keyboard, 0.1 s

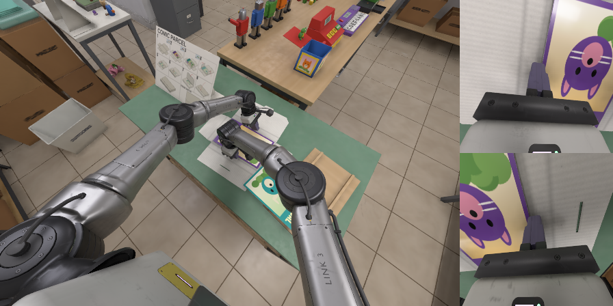R 21 665 308, 14 98 -11, -57 -1 -82, 0. L 130 658 461, 38 89 -25, -57 1 -82, 0. Base. Camera 1526, 0 90 43, 100 0 0

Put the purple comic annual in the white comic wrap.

R> f1 L> f1
